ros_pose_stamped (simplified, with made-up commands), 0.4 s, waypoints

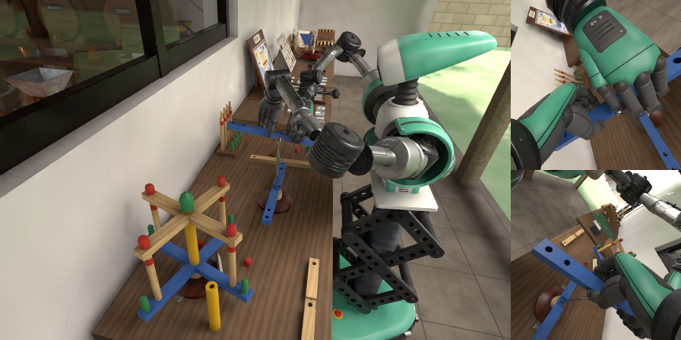R 359 38 289, 22 19 -96, -14 98 16, 25, tips 15 27 124, 21 67 125, 4 67 125, -12 67 121, -28 64 109. L 456 48 307, 14 15 -98, -10 98 14, 24, tips 15 -27 124, 21 -66 125, 4 -66 125, -13 -65 122, -27 -63 109. Base. Camera 317 978 774, 17 -81 -56, -98 -22 2
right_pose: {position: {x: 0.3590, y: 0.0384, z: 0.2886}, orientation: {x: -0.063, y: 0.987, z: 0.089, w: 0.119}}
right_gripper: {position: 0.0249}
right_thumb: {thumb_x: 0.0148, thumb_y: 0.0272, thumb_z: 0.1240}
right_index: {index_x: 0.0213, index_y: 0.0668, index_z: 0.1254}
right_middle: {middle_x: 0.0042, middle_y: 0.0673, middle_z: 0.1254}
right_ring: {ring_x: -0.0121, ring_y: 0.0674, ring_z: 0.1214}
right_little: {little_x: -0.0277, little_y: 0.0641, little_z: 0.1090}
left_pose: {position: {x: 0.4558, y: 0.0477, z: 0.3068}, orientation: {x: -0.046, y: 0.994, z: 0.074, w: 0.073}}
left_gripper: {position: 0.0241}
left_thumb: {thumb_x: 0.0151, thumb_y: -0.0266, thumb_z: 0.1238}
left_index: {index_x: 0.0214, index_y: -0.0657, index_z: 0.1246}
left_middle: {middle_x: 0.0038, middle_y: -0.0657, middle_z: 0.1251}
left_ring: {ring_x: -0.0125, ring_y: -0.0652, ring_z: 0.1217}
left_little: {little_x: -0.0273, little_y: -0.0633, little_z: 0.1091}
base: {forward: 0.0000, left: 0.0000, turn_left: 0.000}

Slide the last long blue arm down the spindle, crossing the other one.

right_pose: {position: {x: 0.3590, y: 0.0386, z: 0.2887}, orientation: {x: -0.063, y: 0.987, z: 0.088, w: 0.119}}
right_gripper: {position: 0.0311}
right_thumb: {thumb_x: 0.0150, thumb_y: 0.0238, thumb_z: 0.1242}
right_index: {index_x: 0.0212, index_y: 0.0709, index_z: 0.1254}
right_middle: {middle_x: 0.0042, middle_y: 0.0712, middle_z: 0.1253}
right_ring: {ring_x: -0.0121, ring_y: 0.0712, ring_z: 0.1215}
right_little: {little_x: -0.0277, little_y: 0.0672, little_z: 0.1090}
left_pose: {position: {x: 0.4558, y: 0.0476, z: 0.3069}, orientation: {x: -0.048, y: 0.993, z: 0.074, w: 0.073}}
left_gripper: {position: 0.0096}
left_thumb: {thumb_x: 0.0179, thumb_y: -0.0573, thumb_z: 0.1117}
left_index: {index_x: 0.0206, index_y: -0.0502, index_z: 0.1196}
left_middle: {middle_x: 0.0046, middle_y: -0.0553, middle_z: 0.1209}
left_ring: {ring_x: -0.0120, ring_y: -0.0589, ring_z: 0.1199}
left_little: {little_x: -0.0272, little_y: -0.0632, little_z: 0.1092}
base: {forward: -0.0001, left: 0.0000, turn_left: 0.000}
